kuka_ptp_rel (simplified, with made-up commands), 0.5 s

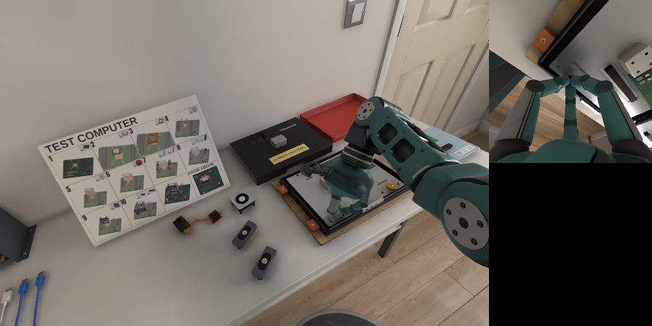R joints -25 -1 90 33 -112 58, 281 153 51, 1 -1 -100, 89 -45 1, 2, tips 0 -11 152, 8 4 151, -7 4 151. Torso joints 829. Base. Camera -114 183 559, 65 36 -67, 37 -92 -13

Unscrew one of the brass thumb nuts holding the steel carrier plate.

PTP_REL {A1 3.08, A2 -5.70, A3 8.18, A4 6.20, A5 12.87, A6 21.99}
GRIP(30.3)
SET_thumb({thumb_x 0.0, thumb_y -9.3, thumb_z -0.1})
SET_index({index_x 6.1, index_y 3.1, index_z -1.8})
SET_middle({middle_x -6.5, middle_y 3.8, middle_z -1.8})
